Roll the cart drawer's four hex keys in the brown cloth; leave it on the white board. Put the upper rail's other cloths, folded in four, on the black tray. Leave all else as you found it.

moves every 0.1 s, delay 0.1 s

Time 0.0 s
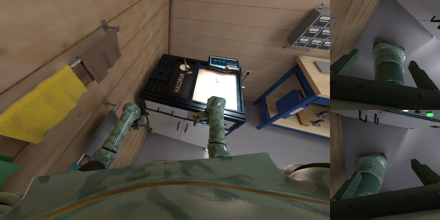C556 R564664330500600500600500510110e552610259 L460668325501600500600499509110e438609255 E495557

hold
E508498
E529493
E560487
E592479
E620473
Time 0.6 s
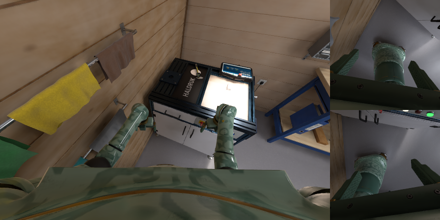C554 R579665319500600500600500494110e555611250 L475669329501600500600499493110e442609264 E504555

E640469
E649466
E648467
E636469
E615474
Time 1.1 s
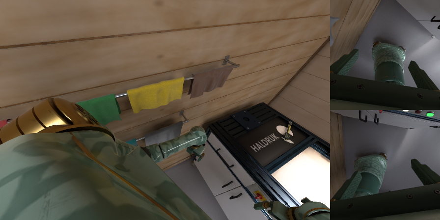C544 R616668239500600500568500427110e552614205 L549672318501600500568499426110e480612294 E547545

E585481
E550489
hold
hold
hold
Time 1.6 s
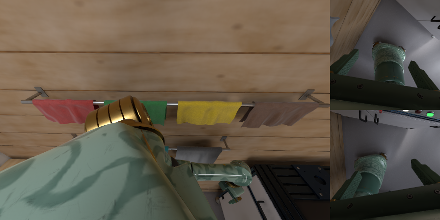C539 R612670195500600500537500407110e540616187 L577674293500600499536499407110e504614296 E569540

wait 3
E499500
E490499
E471498
E447497
E421495
